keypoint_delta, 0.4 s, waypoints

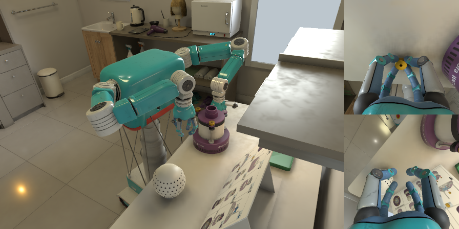R 14 580 763, 0 100 1, 87 0 -50, 32, tips 0 -23 124, 23 0 123, 0 23 123, -22 0 123. L 203 768 1095, 0 100 0, 34 -1 -94, 21, tips 0 16 123, 18 0 123, 0 -18 123, -16 0 123. Base. Camera 783, -3 55 84, 100 6 0

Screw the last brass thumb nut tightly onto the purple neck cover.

R500500500495500502503500498t500500500i500500500m500500500r500500500 L500454497495500517505499486t500489494i486500493m500515493r516500492 B500500500
